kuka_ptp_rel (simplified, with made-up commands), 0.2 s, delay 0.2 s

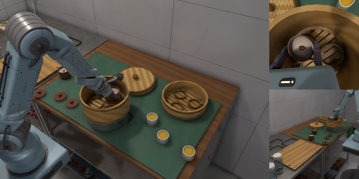R joints 49 22 39 139 -125 28 -60, 467 -147 126, 49 -28 -82, -50 -87 0, 72. Torso joints 481. Camera -89 -676 865, 59 44 -68, 58 -81 -3

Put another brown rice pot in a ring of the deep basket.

PTP_REL {A1 -3.35, A2 -5.79, A3 -2.34, A4 -1.73, A5 15.55, A6 -3.54, A7 -11.33}
